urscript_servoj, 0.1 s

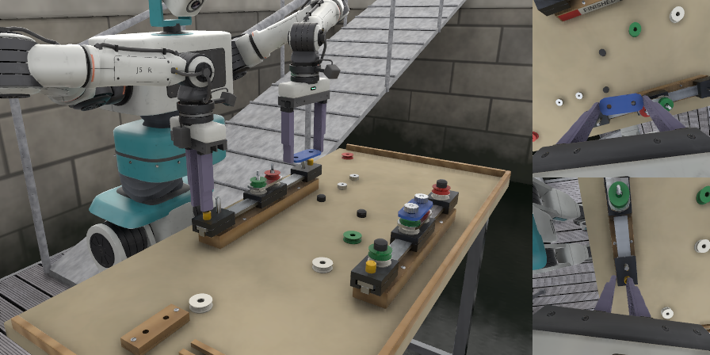R joints 114 55 -107 134 102 -83 1, 322 -199 93, 0 0 -100, 97 -26 0, 24. L joints 121 26 -110 110 115 -77 67, 390 83 136, 0 1 -100, -15 -99 -1, 99. Torso joints 338. Base. Camera 930 -832 463, -54 77 -34, 82 58 -1
servoj([1.9828, 0.9535, -1.8614, 2.3313, 1.7729, -1.4497, 0.0249]) # right
rq_move(206) # right
servoj([2.1172, 0.4590, -1.9203, 1.9130, 2.0081, -1.3459, 1.1663]) # left
rq_move(58) # left
set_torso([0.338])
set_base([0.000, 0.000, 0.0000])

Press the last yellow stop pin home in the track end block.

servoj([1.9740, 0.9571, -1.8649, 2.2955, 1.7676, -1.4513, -0.0135]) # right
servoj([2.1342, 0.3340, -1.8749, 1.8980, 2.0585, -1.3228, 1.3481]) # left
rq_move(78) # left
set_torso([0.339])
set_base([0.000, 0.000, -0.0003])
